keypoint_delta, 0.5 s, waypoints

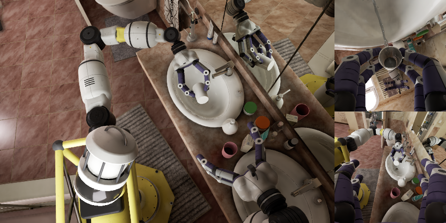R 172 1006 240, -40 43 81, 86 -15 50, 202, tips 29 -117 235, 29 116 235, -29 116 235, -29 -116 235. L 92 1303 635, 42 40 -81, 89 -37 28, 52, tips 30 39 234, 29 -39 234, -29 -38 234, -29 39 234. Camera 2204, -6 93 36, 100 7 0

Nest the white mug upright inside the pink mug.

R500500500501500501501501501 L491515503502478500533465496t500490498i500517495m500516495r500483495
